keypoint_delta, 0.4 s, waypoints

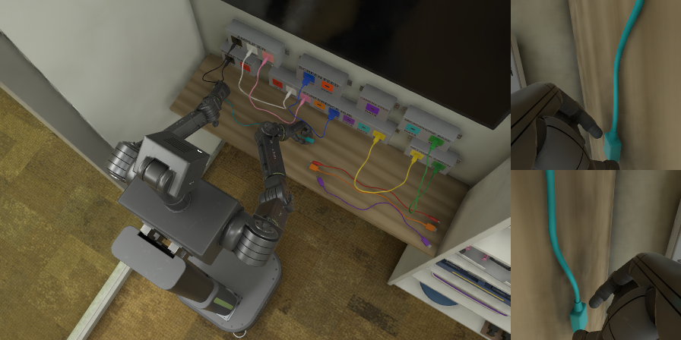R 83 1626 705, 68 65 -34, 44 0 90, 15, tips 13 20 104, 13 58 105, 6 37 62, -8 33 56, -17 33 50. L -270 1626 927, -42 65 63, -83 -1 -55, 15, tips 13 -20 105, 13 -59 105, 5 -36 62, -8 -34 56, -18 -33 50. Base. Camera 2504, -7 94 34, 100 7 0

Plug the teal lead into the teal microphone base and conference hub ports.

R501509500503501506496501491t500506500i500493500m500500500l500500499 L500510500511501506486501491t500492500i500508500m500500500r500500500l500500500 B500500500
